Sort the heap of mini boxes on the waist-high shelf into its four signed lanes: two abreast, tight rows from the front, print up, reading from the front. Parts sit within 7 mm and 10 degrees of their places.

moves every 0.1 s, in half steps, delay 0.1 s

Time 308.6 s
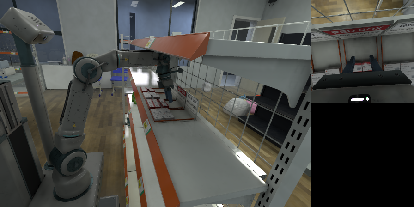C522 R525574445525597505521500402044e435528397

R500500500
hold
hold
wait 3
R501504499
R500510500
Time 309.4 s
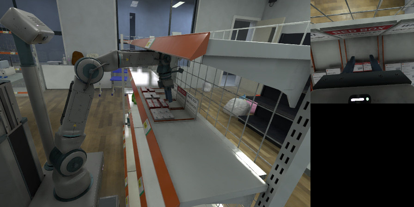C522 R525574446524597505521500402044e436529398

R499520499
R496526498
R487522495
R479512495
R479502495
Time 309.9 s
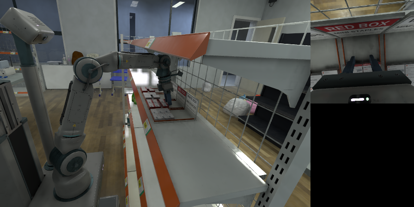C522 R523579445524597505520500402044e434528396

R486500497
R493500498
hold
hold
R503486500
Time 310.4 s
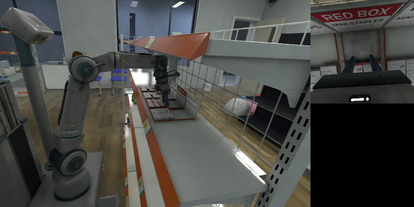C522 R521579444524597505521500402044e432527394

R506474503
R507474513500500497500
R505484528
R496490554502500496500
R487494576502500493500
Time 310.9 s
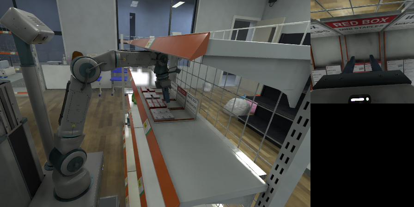C522 R522574448525597505520500402044e434528398

R477496594502500490500
R475496604503500489500
R477496594503500492500
R481496573502500493500
R491498545502500496500
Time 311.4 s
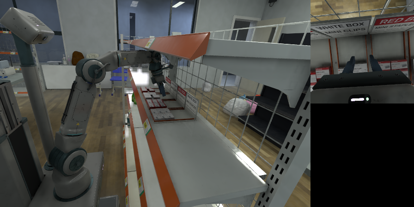C522 R517573470532595507520500402044e435531406

R494498525
R498498510501500499500
hold
hold
hold
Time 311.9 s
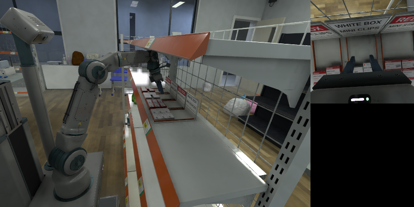C522 R515573477534594507520500402044e435532410

hold
R499500499500500500497
hold
R500500500
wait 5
R500504500
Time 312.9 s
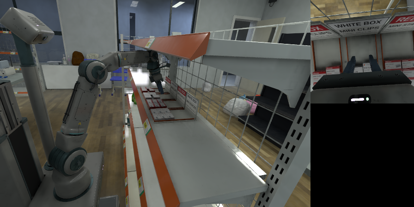C522 R515573477534594507520500402041e435532410

R500512500
R499522499
R496530498
R489524497
R479514495
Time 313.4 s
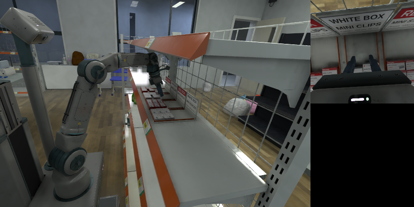C522 R515578477534594507520500402041e435532409

R480504494
R486502497
R493500498
hold
hold
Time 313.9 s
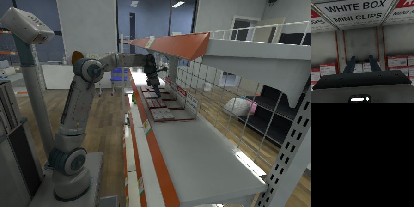C522 R511579476534594507520500402041e432530406

hold
R503486500
R506472503
R508470511
R509478524502500496500
R503484550502500490500
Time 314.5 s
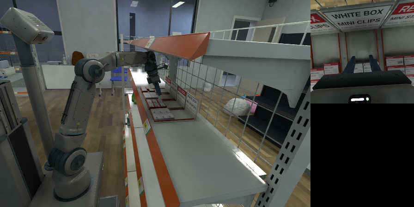C522 R512575477534594507520500402041e433531408

R491488575503500486500
R485494600503498483500
R484498607505498479500
R485502597505500482500e490534565
R486500577505500485500
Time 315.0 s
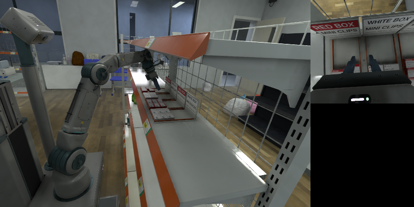C522 R510572496545589510521500402041e434537420

R492500549
R497500525503500494500
R500500508
R500500503
hold
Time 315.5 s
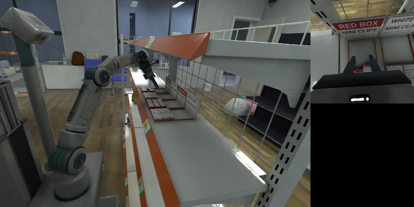C522 R508572508552585512521501402041e433542428

hold
R500500500500500500497
hold
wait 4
R499504499
R499510499
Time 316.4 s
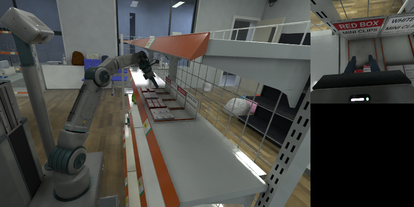C522 R508572509552584512521501402038e433542428

R499522499497500500500
R499530499
R489524497
R479512492
R477502494
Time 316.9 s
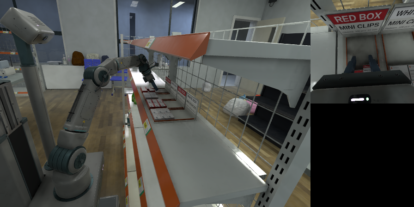C522 R507578508552585510521499402038e431540427

R483502497
hold
hold
hold
R503484500
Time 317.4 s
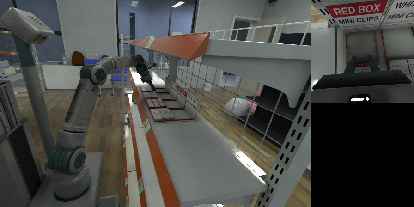C522 R504578507552585511521499402038e429539426

R506470500
R506466492
R500474480
R483474456
R465472431
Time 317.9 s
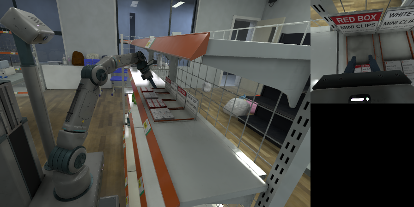C522 R505572505552585511521499402038e429537423

R450468404500500503500
R441466393498500507500
R439466387498500513500
R437466391495500518500
R444472404494500525500
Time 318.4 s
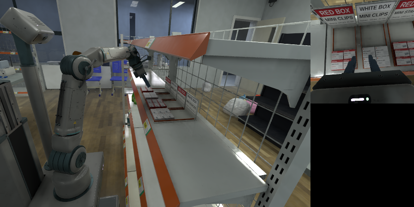C522 R491564480547587511521501402038e420525395

R454480425492500527500
R470488451494502523500
R484494474495502515500
R492498491497500508500
hold
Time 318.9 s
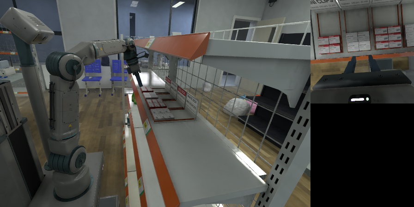C522 R482560466532594507520500402038e419524388

hold
hold
R501498499500500500540
R501498499500500500540
R500500500500500500540
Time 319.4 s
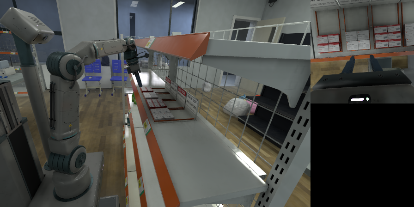C522 R482560466531595506521500402076e420524389

R500500500500500500534
hold
hold
hold
hold
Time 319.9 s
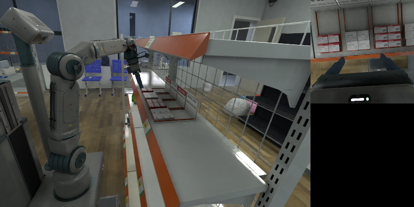C522 R482560466531595506521500402110e420524389

hold
hold
hold
hold
hold
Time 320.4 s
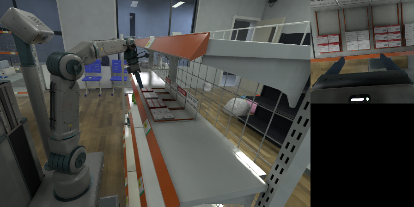C522 R482560466531595506521500402110e420524389

done
